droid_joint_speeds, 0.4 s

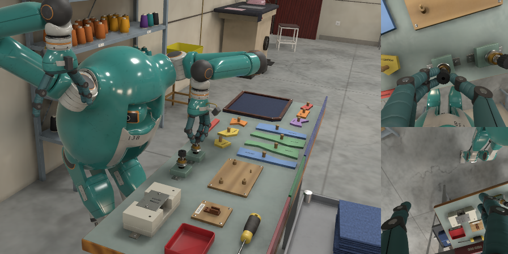R joints 79 139 -26 112 -44 105 109, 285 -419 1126, 0 0 -100, 0 100 0, 126, tips 0 -75 146, 12 74 147, -12 74 147. L joints 121 49 -71 119 -77 91 8, 377 26 929, 0 -1 -100, 0 -100 1, 16, tips 0 16 146, 12 -17 146, -12 -16 146. Torso joints 382. Base. Camera 1158 -962 1495, -58 71 -39, 76 65 6

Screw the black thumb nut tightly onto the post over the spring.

[0.00, 0.00, 0.00, 0.00, 0.00, 0.00, 0.00, 0.00, 0.000, 0.000, 0.000, 0.000, 0.000, 0.000, 0.000, 0.000, 0.000, -0.11, -0.03, 0.14, 0.01, -0.05, 0.12, -1.92, 0.99, 0.000, -0.005, -0.003, 0.000, 0.003, 0.000, 0.000, 0.003, 0.000, -0.001, 0.000, 0.000, 0.000]
